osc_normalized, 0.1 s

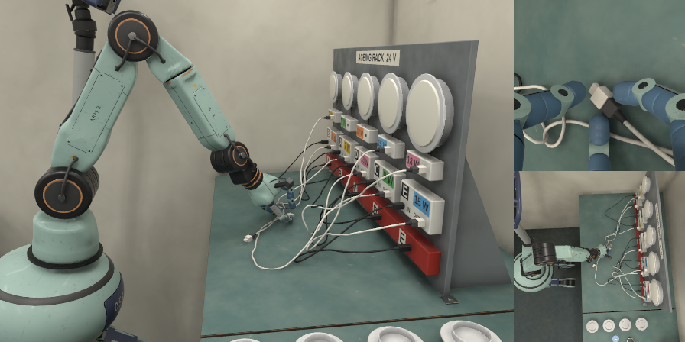R 491 129 822, 60 31 -74, -66 -34 -67, 26, tips 0 -21 147, 18 11 146, -19 11 147. Base. Camera 349 -893 1252, 6 96 -29, 100 -7 -4

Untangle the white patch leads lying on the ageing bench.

[0.000, -0.001, -0.005, 0.000, 0.000, 0.000, 0.63, 0.000, 0.000, 0.000, 0.000, 0.000, 0.000, 0.000, 0.000, 0.000, 0.000, 0.000, 0.000]
